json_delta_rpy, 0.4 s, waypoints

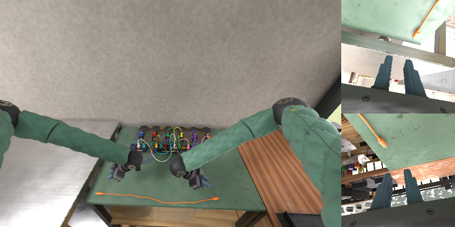R 502 -172 127, 2 -73 -68, 100 2 2, 21. L 523 345 126, -2 73 -69, -100 -3 0, 21. Base. Camera 155 6 812, 81 3 -58, 3 -100 0

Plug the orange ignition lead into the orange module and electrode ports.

{"right": {"position": {"x": -26.3, "y": -15.4, "z": -56.7}, "rotation": {"roll": -1.0, "pitch": 0.6, "yaw": 0.7}}, "left": {"position": {"x": -44.7, "y": 25.7, "z": -56.4}, "rotation": {"roll": 1.2, "pitch": 0.2, "yaw": 0.1}}}
